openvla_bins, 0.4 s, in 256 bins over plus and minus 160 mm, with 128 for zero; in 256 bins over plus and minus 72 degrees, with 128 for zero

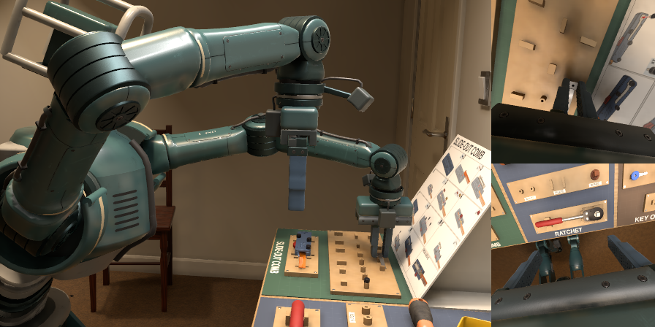R 71 39 821, -2 98 18, -8 17 -98, 110. L 290 190 1270, -1 93 36, 100 2 -2, 13. Base. Camera 432, 2 -98 -18

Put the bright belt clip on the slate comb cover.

128 128 128 128 128 128 255 116 108 136 125 130 129 0 128 128 128
